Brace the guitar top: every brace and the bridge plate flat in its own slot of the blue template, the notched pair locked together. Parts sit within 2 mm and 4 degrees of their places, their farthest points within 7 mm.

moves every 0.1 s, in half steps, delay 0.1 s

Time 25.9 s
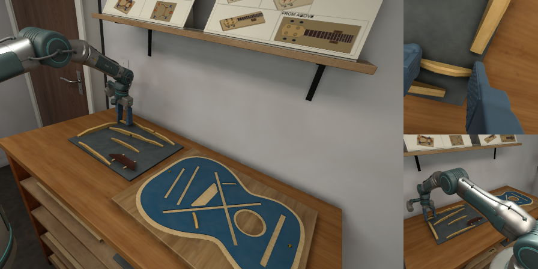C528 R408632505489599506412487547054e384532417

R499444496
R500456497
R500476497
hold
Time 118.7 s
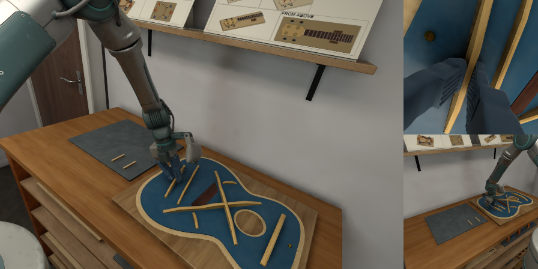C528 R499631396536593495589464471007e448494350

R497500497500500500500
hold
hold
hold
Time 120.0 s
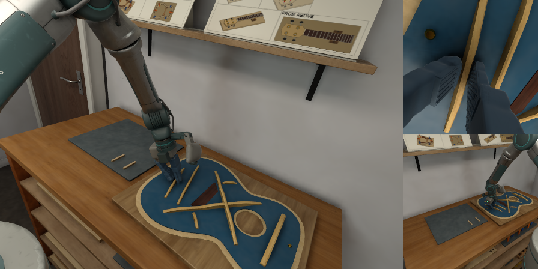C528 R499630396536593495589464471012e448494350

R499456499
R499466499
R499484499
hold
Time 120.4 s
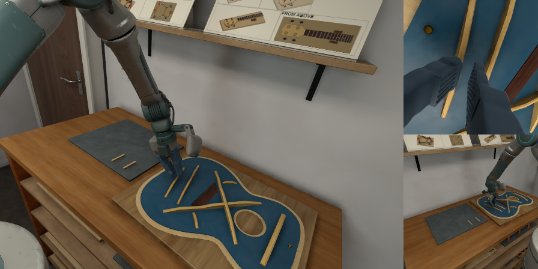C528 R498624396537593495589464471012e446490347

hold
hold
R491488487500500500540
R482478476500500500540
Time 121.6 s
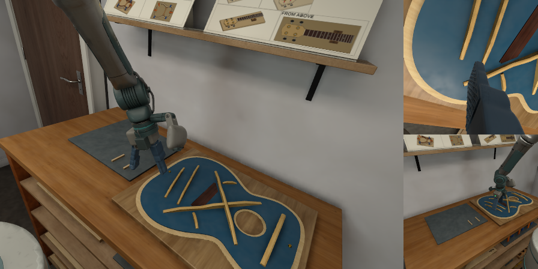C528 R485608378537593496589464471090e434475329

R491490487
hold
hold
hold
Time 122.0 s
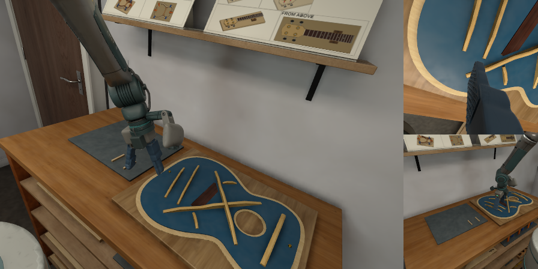C528 R483607376537593495589464471090e432472326

hold
hold
hold
hold
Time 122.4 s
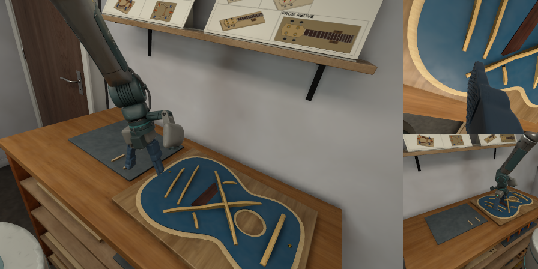C528 R483607376536593495589464471090e432472326

hold
hold
hold
hold
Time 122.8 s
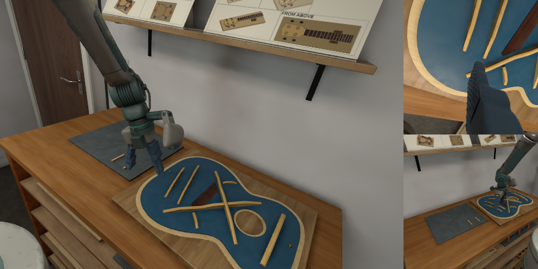C528 R483607376536593495589464471090e432473326

done
